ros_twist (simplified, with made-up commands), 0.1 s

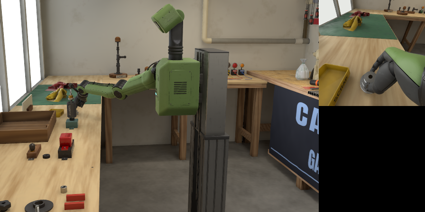R 554 -736 36, 47 -13 -87, -26 -97 0, 18, tips 15 24 124, 16 69 125, 6 44 64, -10 42 57. Base. Camera 359 1534 565, -15 -96 -22, -99 15 1

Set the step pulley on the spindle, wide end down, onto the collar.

twist: {linear: {x: 0.002, y: 0.008, z: 0.045}, angular: {x: 0.00, y: -0.01, z: -0.04}}
gripper: {position: 0.002}
thumb: {thumb_x: 0.000, thumb_y: 0.000, thumb_z: 0.000}
index: {index_x: 0.000, index_y: 0.000, index_z: 0.000}
middle: {middle_x: 0.000, middle_y: 0.000, middle_z: 0.000}
ring: {ring_x: 0.000, ring_y: 0.000, ring_z: 0.000}
cmd_vel: {linear: {x: 0.000, y: 0.000}, angular: {z: 0.00}}
